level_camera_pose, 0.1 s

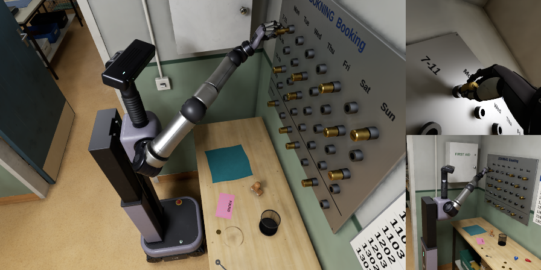R 260 476 945, 99 4 13, 4 -100 2, 19, tips 14 24 107, 20 55 105, 1 57 105, -8 34 56. Base. Camera 1994, -6 75 66, 100 7 0
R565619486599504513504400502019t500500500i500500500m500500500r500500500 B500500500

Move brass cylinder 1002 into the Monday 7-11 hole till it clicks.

R566619486599504513504400502004t501535486i497484494m503484493r500499500
